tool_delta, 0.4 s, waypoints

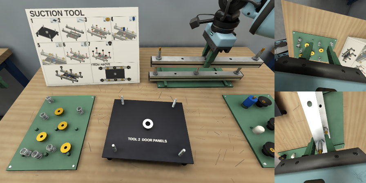R 260 299 403, 0 100 1, 1 -1 100, 30. L -385 265 221, 0 100 1, 3 -1 100, 46. Base. Head 0 50. Camera 1280, 0 76 64, 100 0 0

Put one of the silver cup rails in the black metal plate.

R506382498501501502471 L500499500500500500500 B500500500
